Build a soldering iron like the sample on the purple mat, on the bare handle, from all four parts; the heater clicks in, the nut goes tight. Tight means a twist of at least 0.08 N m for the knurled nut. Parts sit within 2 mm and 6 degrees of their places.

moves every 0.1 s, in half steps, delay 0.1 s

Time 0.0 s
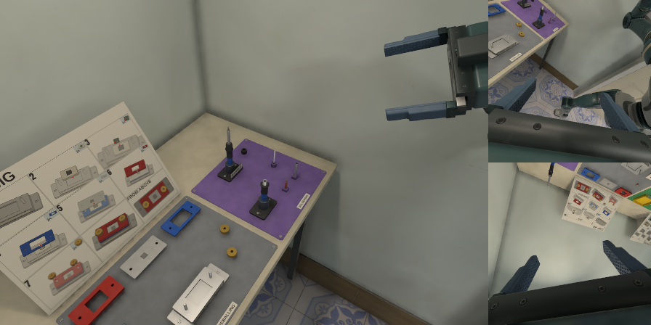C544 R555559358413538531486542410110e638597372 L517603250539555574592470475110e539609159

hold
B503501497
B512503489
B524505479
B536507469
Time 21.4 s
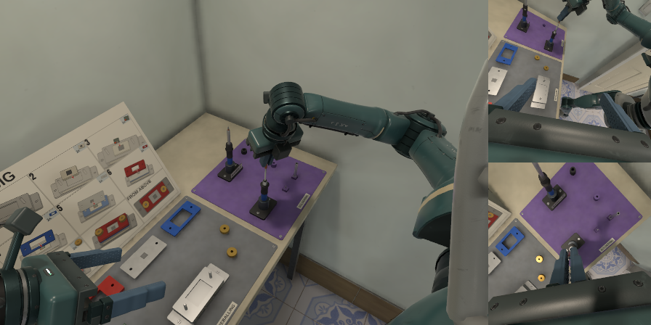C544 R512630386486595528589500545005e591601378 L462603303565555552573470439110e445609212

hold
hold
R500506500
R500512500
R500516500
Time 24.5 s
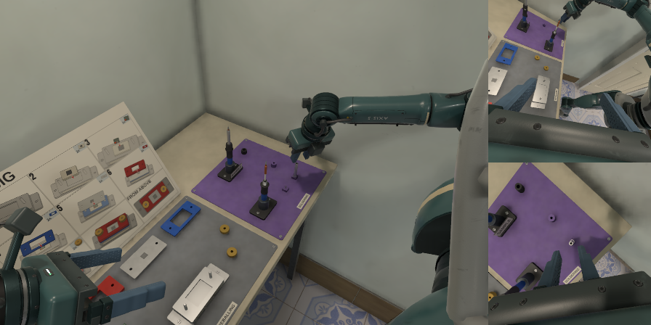C544 R538652413488595529592500538029e615584372 L462603303565555552573470439110e445609212

R498522508
hold
R500502500
hold
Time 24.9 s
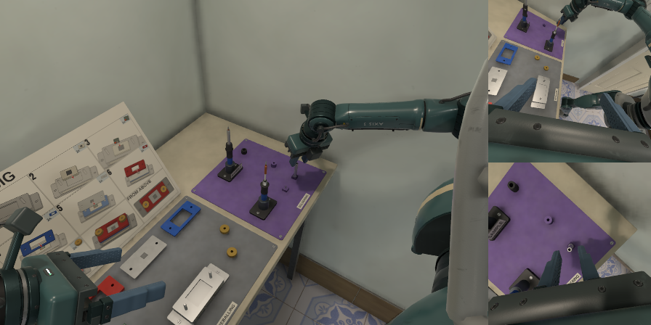C544 R538656414488595530592500539029e614587373 L462603303565555552573470439110e445609212

hold
R499512502
R498524506
R498530508
R498528508
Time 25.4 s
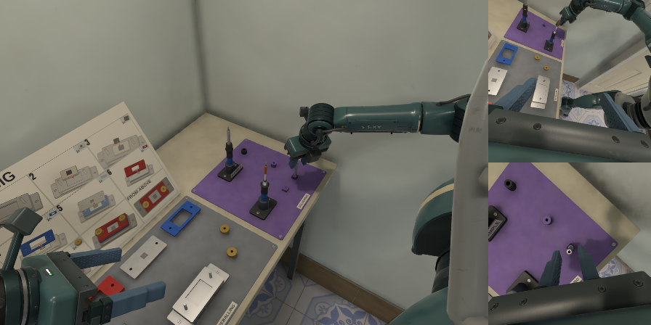C544 R538659415488595530592500538029e613588373 L462603303565555552573470439110e445609212

R498524506
R499518504
R499510502
hold
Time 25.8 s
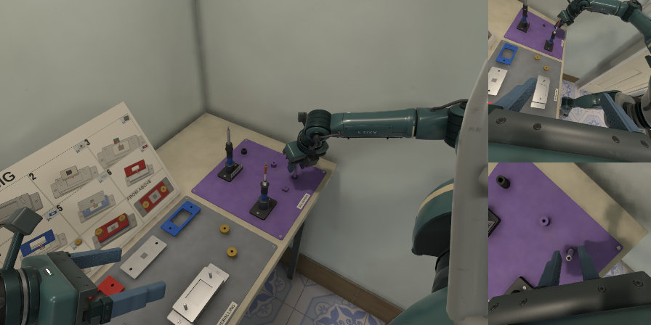C544 R537664416488595530592500539029e612591373 L462603303565555552573470439110e445609212

hold
R500500500500500500471
hold
hold
hold
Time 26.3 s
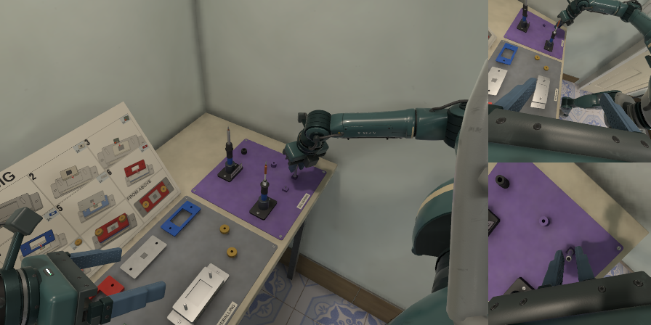C544 R537664416488595530592500539016e612592373 L462603303565555552573470439110e445609212

hold
hold
R499500502
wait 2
R500494500
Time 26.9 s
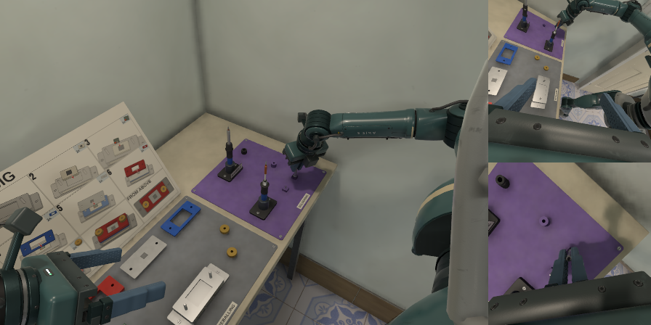C544 R537664416488595529592500539008e612592373 L462603303565555552573470439110e445609212

R500486500
R500476500
R500466500
R495454495
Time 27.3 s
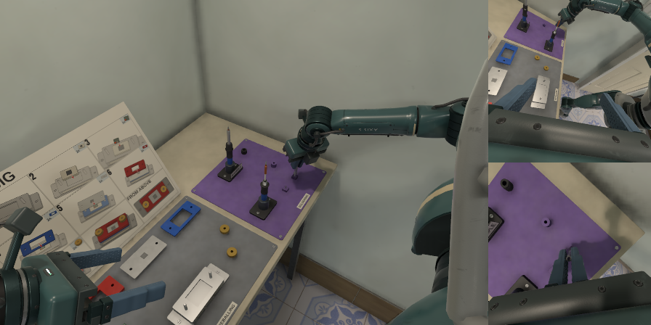C544 R537660416488595530592500538008e612591373 L462603303565555552573470439110e445609212

R491444489
R481434478
R472430465498498499500
R462430456498496499500
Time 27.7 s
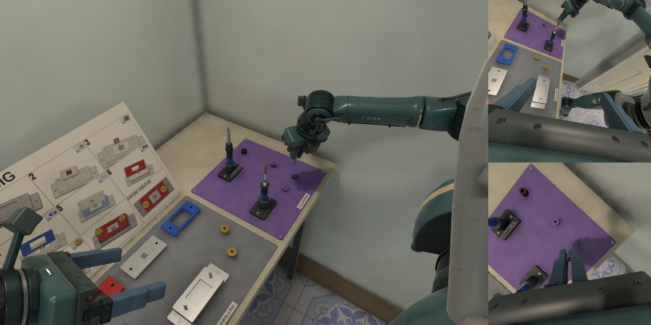C544 R533645411488595529592500539008e612588373 L462603303565555552573470439110e445609212

R457432453500496500500
R456434450500496500500
R454434448500496500500
R455438446500496500500
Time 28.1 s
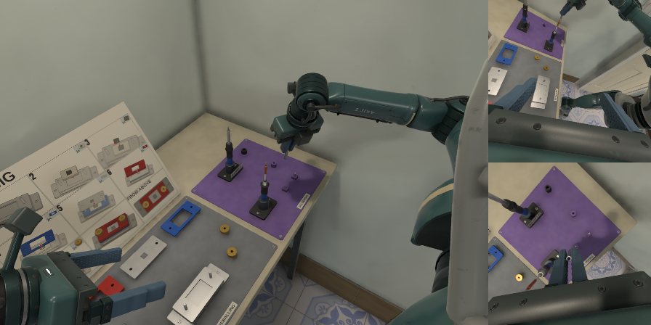C544 R524631401487595529591500542008e605593376 L462603303565555552573470439110e445609212

R454442448500496500500
R458452451498496499500
R461464454498496499500e449502511
R468480464e464490509
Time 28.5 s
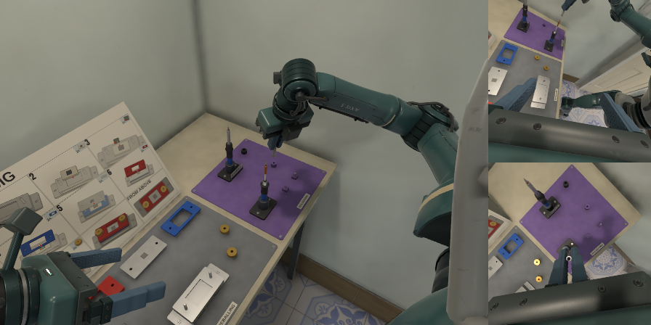C544 R516620391486595529590500544008e595597378 L462603303565555552573470439110e445609212

R478494475e476490506
R489500487e493496502
R497500495e498490501
hold
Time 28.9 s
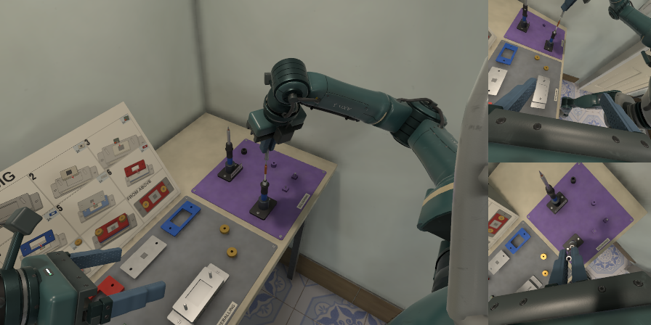C544 R512618386486595528589499545008e589595379 L462603304565555552573470439110e445609212

hold
hold
hold
R500508500
R498516499
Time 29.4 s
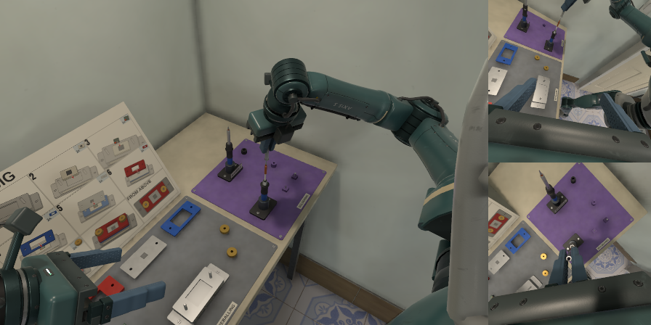C544 R512619386486595528589499545008e589594379 L462603303565555552573470439110e445609212

R500520500
R500524500
R500532500
R500540500
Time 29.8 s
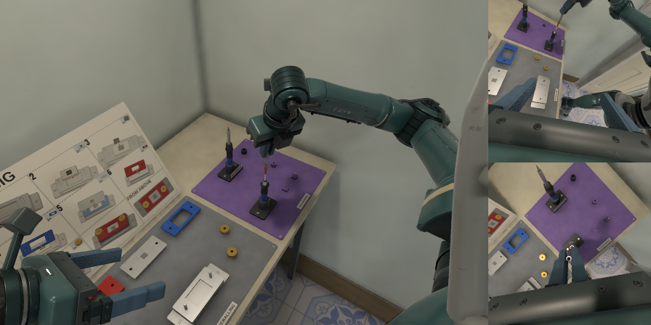C544 R512623386486595528589500545008e590595379 L462603303565555552573470439110e445609212

R500544500
R500544500
R500536500
R502528501
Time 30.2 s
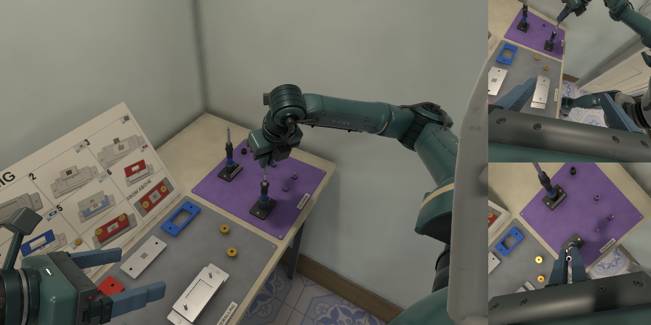C544 R512632386486595528589500545008e593597378 L462603303565555552573470439110e445609212

R502520501
R500514500
hold
hold
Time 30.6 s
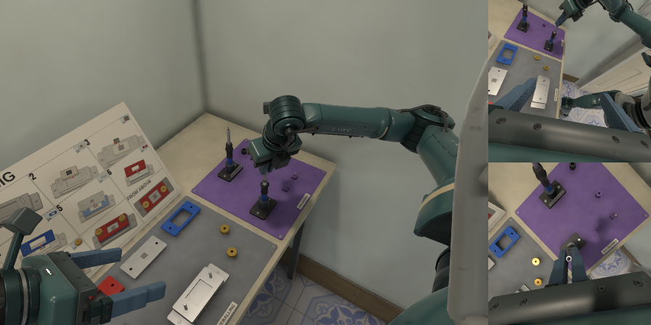C544 R512637386486595528589500545008e594598378 L462603303565555552573470439110e445609212

R500500500
hold
R500500500500500500523
hold
hold
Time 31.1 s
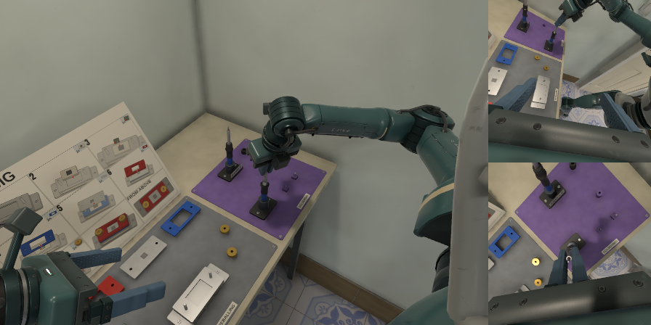C544 R512637386486595528589500545013e594598378 L462603303565555552573470439110e445609212

hold
R500498500500500500509
R499486504
R497474512
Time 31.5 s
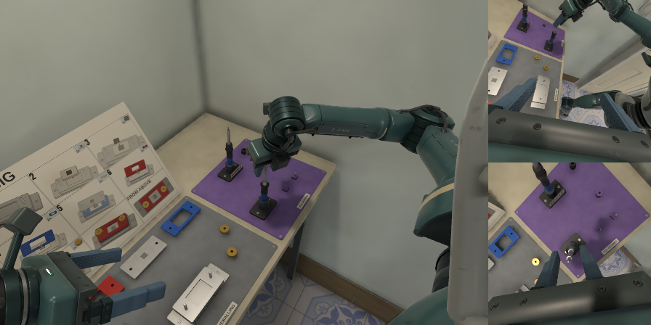C544 R512637386486595528589500545040e593598378 L462603303565555552573470439110e445609212

R494474529502500501500
R493484548
R489500568502498501500
R486514579503498503500
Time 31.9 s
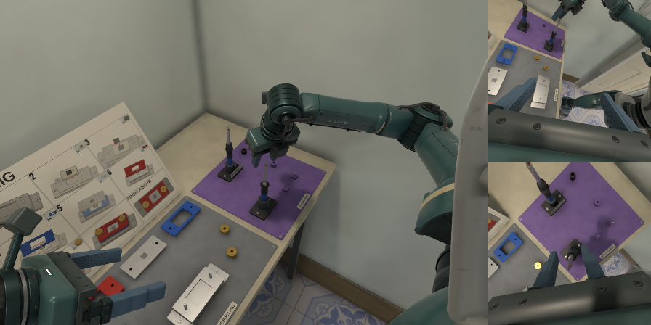C544 R510632394486595529589499545040e592597378 L462603303565555552573470439110e445609212

R484524587503498503500
R483530591
R482534593504498501500
R483536591
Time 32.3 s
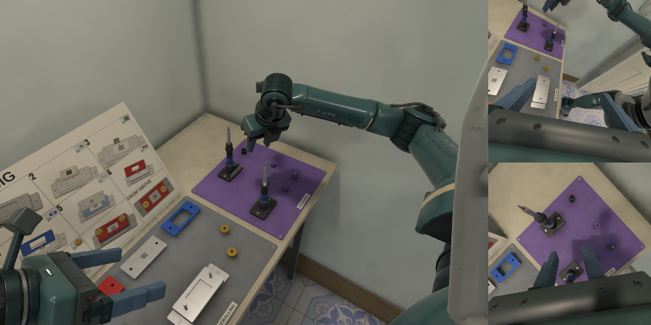C544 R507637411484594530589500546040e589598379 L462603303565555552573470439110e445609212

R482540586503498503500
R482548578503498503500
R483556568504498501500
R481564559
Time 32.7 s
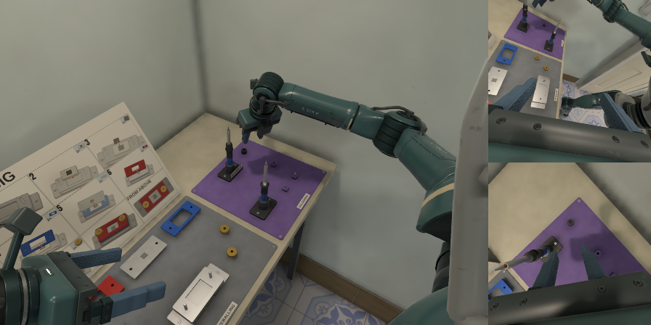C544 R503646430483593531588500548040e580601378 L462603303565555552573470439110e445609212

R482572549
R485572537
R489558524
R492540514
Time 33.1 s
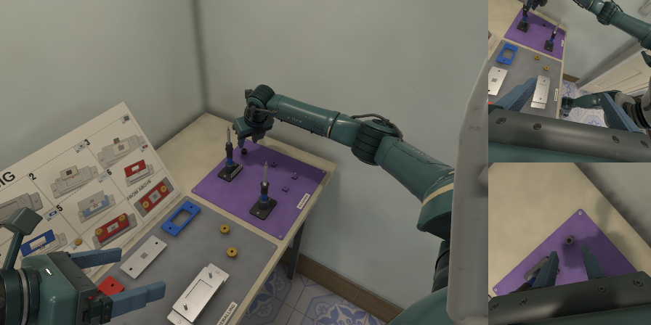C544 R500662441483593532588500548040e567606376 L462603304565555552573470439110e445609212

R493520509
R497508503
hold
hold
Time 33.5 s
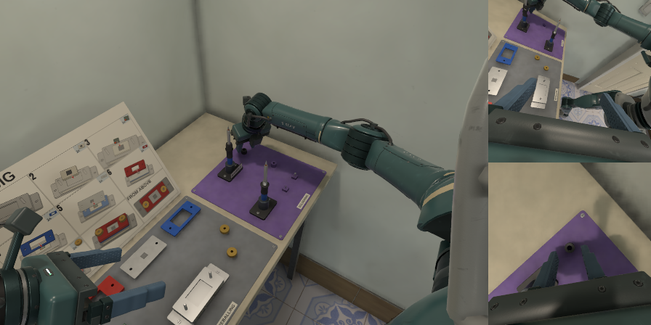C544 R498666443483593532588500548040e565607375 L462603303565555552573470439110e445609212

hold
R496512505
R495524511
R493526510
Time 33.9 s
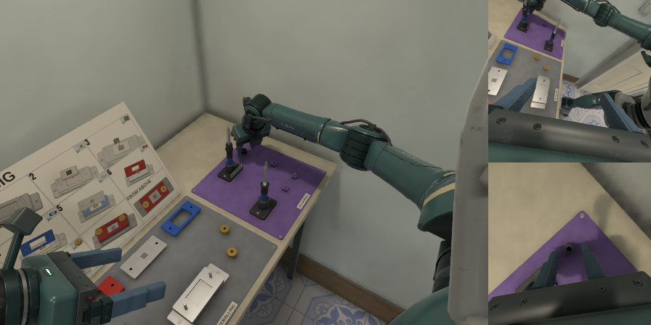C544 R498668443483593533588500548040e564607375 L463603303565555552573470439110e445609212

R496520507
hold
hold
R500500500
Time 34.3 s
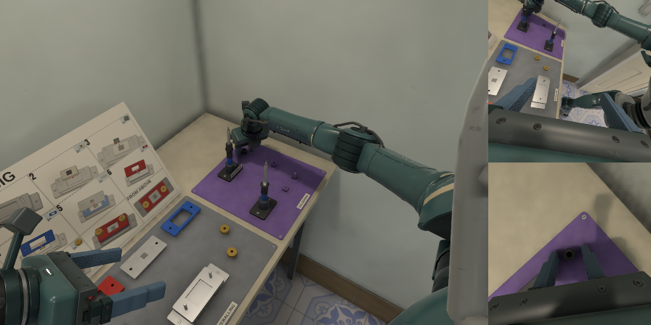C544 R497671445483593533588500548040e559608374 L462603303565555552573470439110e445609212

R500502500500500500460
hold
hold
hold
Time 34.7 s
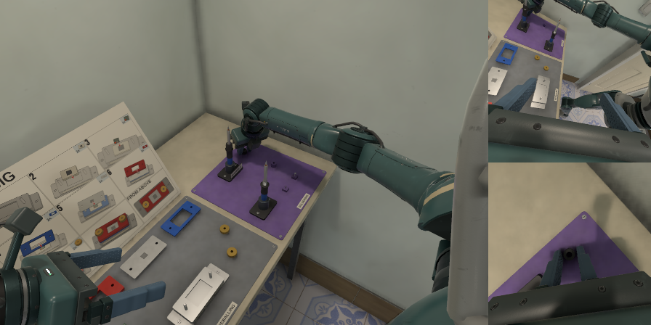C544 R497672445483593533588500548021e559608374 L462603303565555552573470439110e445609212

R499500502
hold
hold
hold
R500482500
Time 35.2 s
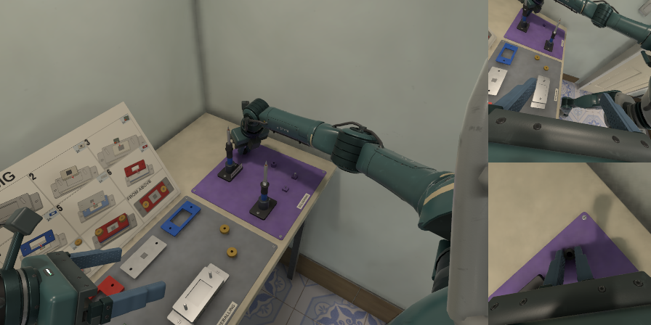C544 R497672445483593533588500548018e559608374 L462603303565555552573470439110e445609212

R500458500
R501434498
R501420496
R504416487
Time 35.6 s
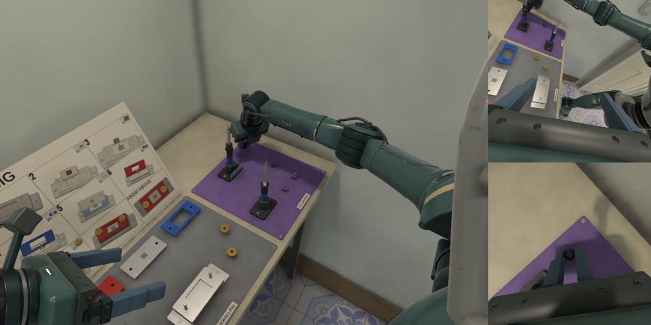C544 R497661445483593533588499548018e563603376 L462603303565555552573470439110e445609212

R505418476
R508426463e541488509
R512432449
R516442436500502500500
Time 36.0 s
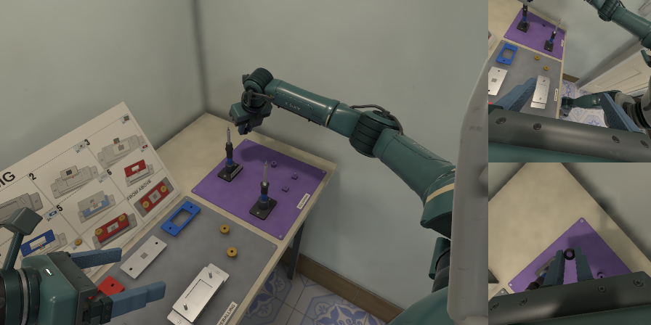C544 R498645440483593533588499548018e570600378 L462603303566555552573470439110e445609212

R519450424
R519456416498502499500
R520460412498502499500
R520462412498502499500
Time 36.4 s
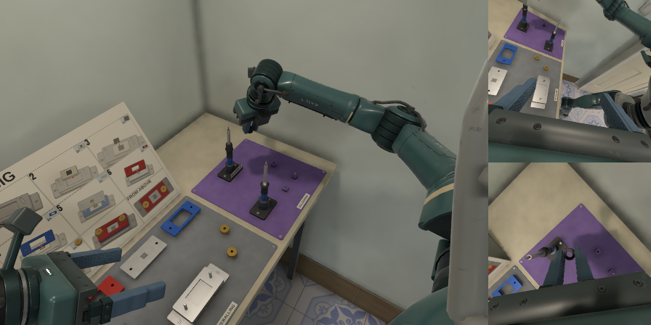C544 R503634424483593534588499547018e581598379 L462603303566555552573470439110e445609212

R522462413498502499500
R521468410498502499500
R521476410
R519488416498502499500
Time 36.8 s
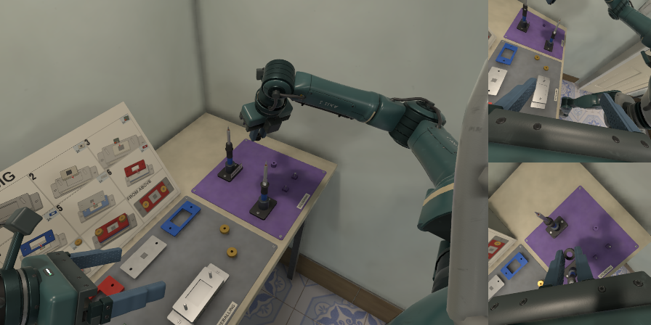C544 R507625405483593534589499546018e589595379 L462603303566555552573470439110e445609212

R517498424
R514506442
R508508463
R503506482
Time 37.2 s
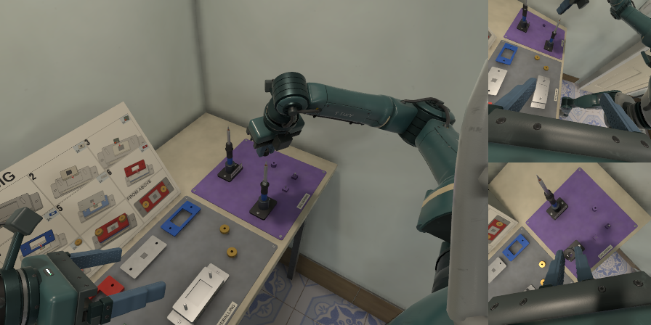C544 R512624389484593534589500545018e593594379 L462603303566555552573470439110e445609212

R500504492
hold
hold
hold
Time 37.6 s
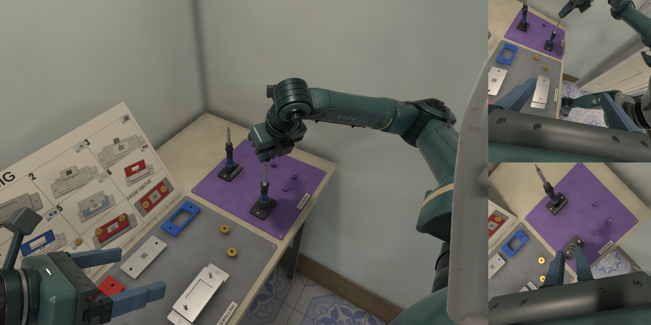C544 R512625386484593533589500545018e593595379 L462603303565555552573470439110e445609212

R500514500515500506500
R501526498526500511500
R501526496518500509500
R498520499
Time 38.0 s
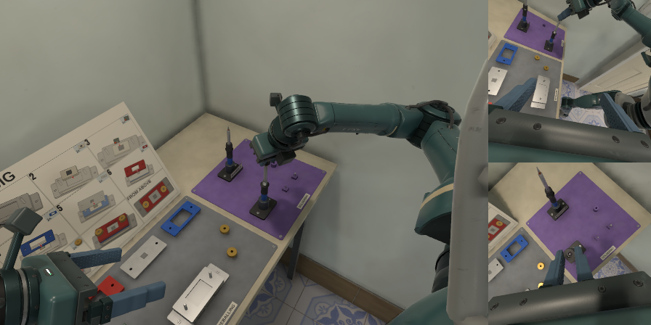C544 R512629386479588543589499545018e595595378 L462603303565555552573470439110e445609212

R497516503
R499512502
R499508502
R499508502
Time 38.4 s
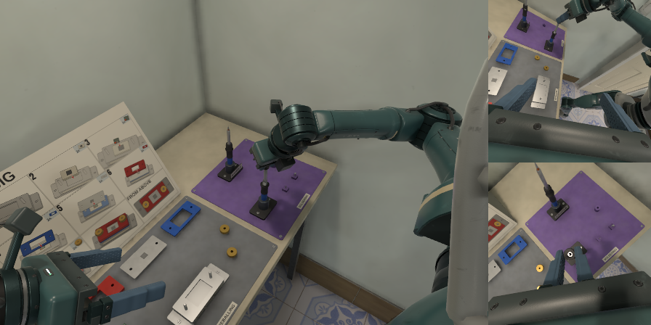C544 R512632386479587544590500545018e597596378 L462603303565555552573470439110e445609212

R500506500501498502500
R500504500505498504500
R500502500506500502500
R500502500504500501500
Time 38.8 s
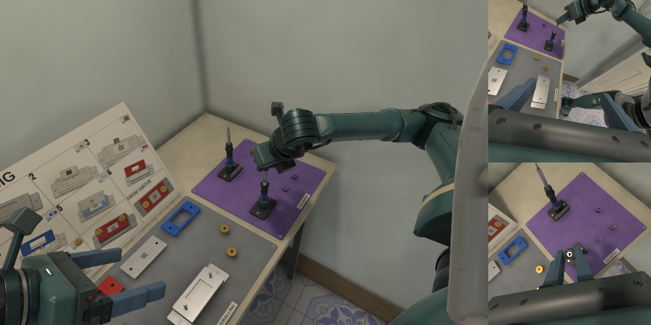C544 R512633386477586546589500545018e598596378 L462603303565555552573470439110e445609212

R500504500498500499500
R500504500494500498500
R500502500494500498500
hold
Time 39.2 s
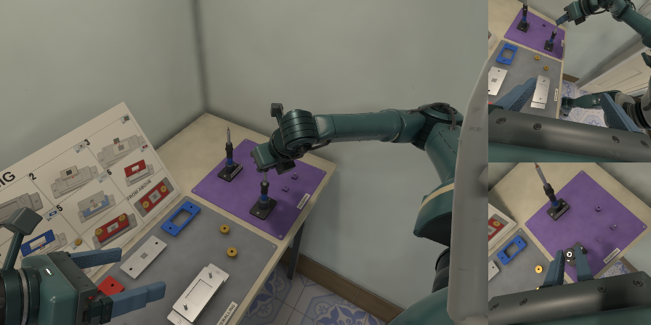C544 R512634386478587544589500545018e597596377 L462603303565555552573470439110e445609212

hold
R501508498490500493500
R501516498478500488500
R501522498482500491500
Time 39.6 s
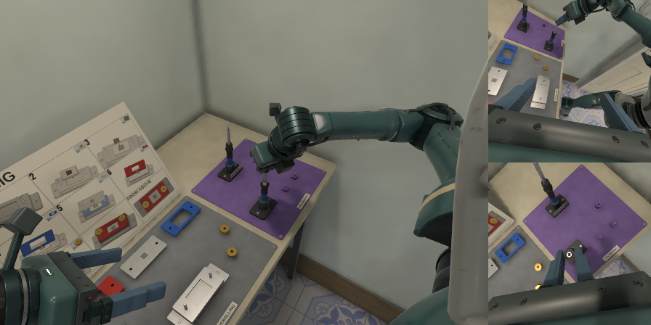C544 R512635386481590539589500545018e597596378 L462603303565555552573470439110e445609212

R501526498491500495500
R502530499
R502530499
R502524501
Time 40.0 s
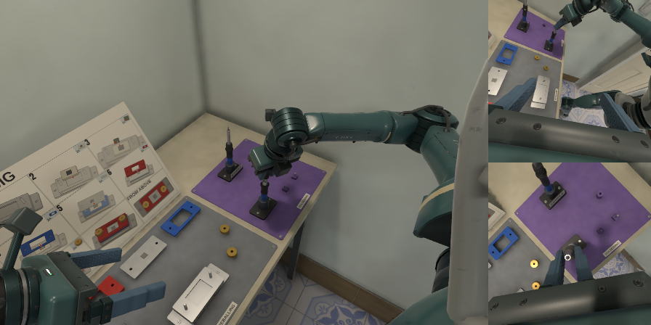C544 R512641385484593533589500545018e596598377 L462603303565555552573470439110e445609212

R500518500
R499512502
hold
R499502504
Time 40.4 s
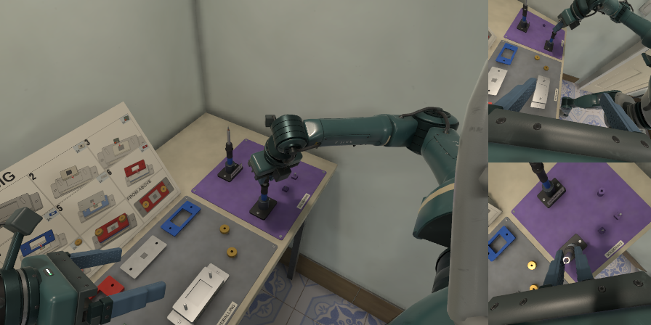C544 R512644386484593533589500545018e596599377 L462603303565555552573470439110e445609212

R499502504
R500502500
R500504500
R501504498
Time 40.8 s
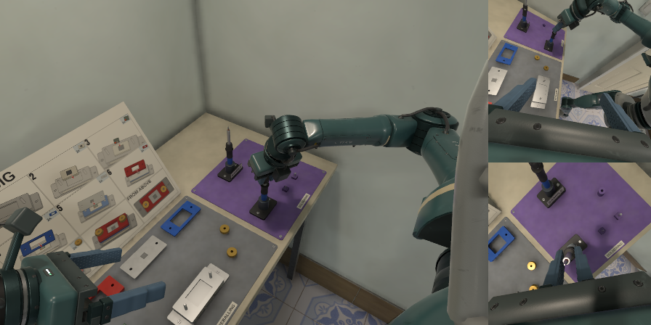C544 R512645386484593533589500545018e596599377 L462603303565555552573470439110e445609212

hold
hold
R500502500500500500510
hold
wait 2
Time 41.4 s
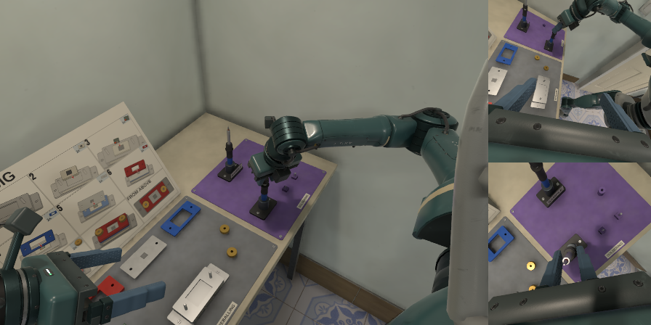C544 R512645386484593533589499545028e596599377 L462603303565555552573470439110e445609212

R500492500496500499500
R500480500487500494500
R500470500480502490500
R500466500477500487500
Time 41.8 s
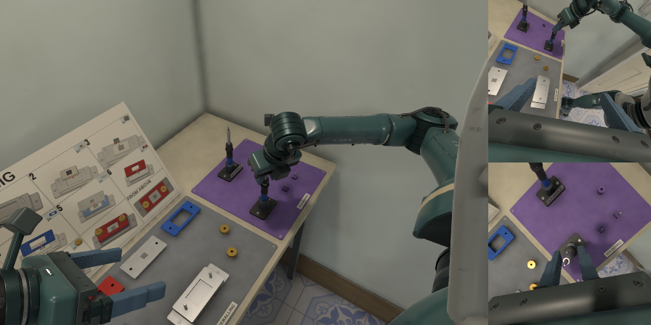C544 R512643386486595529589500545028e595599377 L462603303565555552573470439110e445609212

R500462500475500487500
R501462498474500489500
R499464498476500489500
R501470498480500490500e474488505
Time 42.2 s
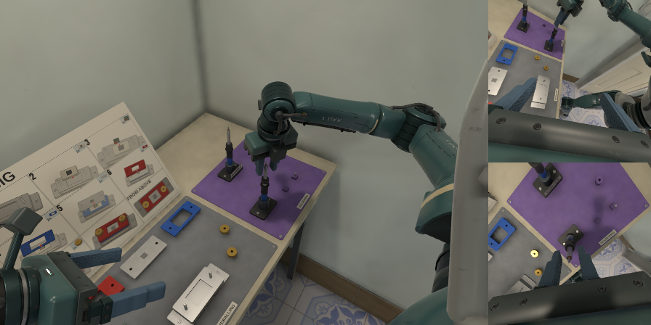C544 R512635386495599511589500545028e589598379 L462603303565555552573470439110e445609212

R500480500486500492500e482482505
R500490500493500496500e491486504
Re499492502
hold
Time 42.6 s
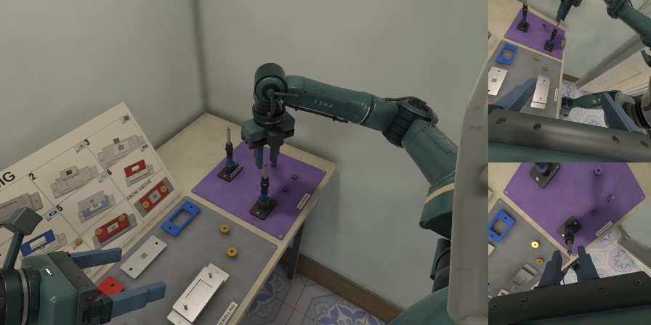C544 R512630385501600500589500545028e585595380 L462603303565555552573470439110e445609212

hold
hold
R499500502500500500479
hold
R499502502
